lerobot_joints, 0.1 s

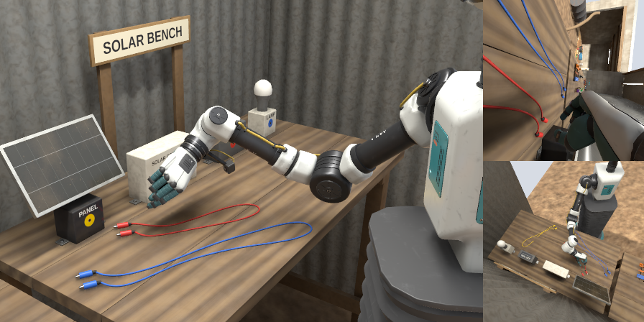R joints 37 23 83 67 -80 -111, 640 -263 930, 75 10 -66, -14 99 0, 10, tips 15 29 124, 15 64 125, 6 44 74, -10 40 66, -22 39 59. Torso joints 339. Base. Camera 345 854 1539, 7 -91 -40, -100 -9 2
{"j1.pos": 36.6, "j2.pos": 23.1, "j3.pos": 83.2, "j4.pos": 67.0, "j5.pos": -80.0, "j6.pos": -110.5, "grip.pos": 11, "thumb_x.pos": 14.9, "thumb_y.pos": 28.5, "thumb_z.pos": 124.1, "index_x.pos": 15.1, "index_y.pos": 64.0, "index_z.pos": 125.1, "middle_x.pos": 6.2, "middle_y.pos": 43.8, "middle_z.pos": 74.3, "ring_x.pos": -10.0, "ring_y.pos": 40.0, "ring_z.pos": 65.7, "little_x.pos": -21.6, "little_y.pos": 39.4, "little_z.pos": 59.3, "t1.pos": 339.4, "forward.pos": 0.0, "left.pos": 0.0, "turn_left.pos": 0.0}

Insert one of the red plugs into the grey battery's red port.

{"j1.pos": 36.5, "j2.pos": 23.3, "j3.pos": 83.5, "j4.pos": 67.3, "j5.pos": -79.9, "j6.pos": -110.4, "grip.pos": 11, "thumb_x.pos": 14.7, "thumb_y.pos": 28.4, "thumb_z.pos": 124.1, "index_x.pos": 14.9, "index_y.pos": 64.6, "index_z.pos": 125.2, "middle_x.pos": 6.1, "middle_y.pos": 43.7, "middle_z.pos": 74.2, "ring_x.pos": -10.1, "ring_y.pos": 40.0, "ring_z.pos": 65.7, "little_x.pos": -21.4, "little_y.pos": 39.4, "little_z.pos": 59.4, "t1.pos": 339.4, "forward.pos": 4.6, "left.pos": -0.9, "turn_left.pos": 1.5}
